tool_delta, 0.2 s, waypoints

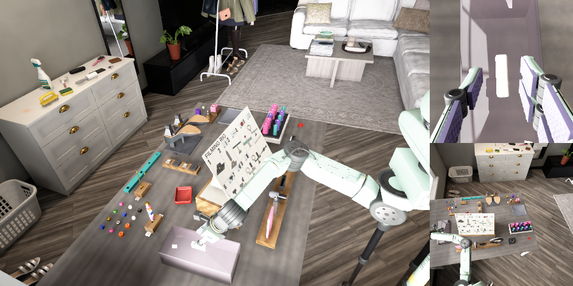R -111 903 571, -49 85 20, 37 0 93, 41. Base. Camera 1063, -4 62 78, 100 6 0

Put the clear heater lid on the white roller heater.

R501500501500500500500
